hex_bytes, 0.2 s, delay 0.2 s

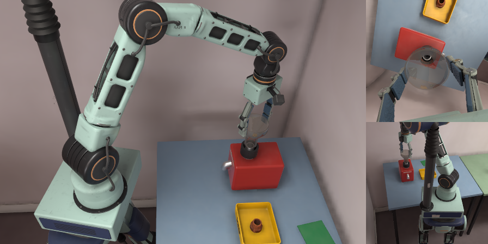R 227 765 774, 0 100 0, -80 0 -60, 88. Base. Camera 1049, 0 70 72, 100 0 0

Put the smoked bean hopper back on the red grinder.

7FF7FF8248008008006E9800800800
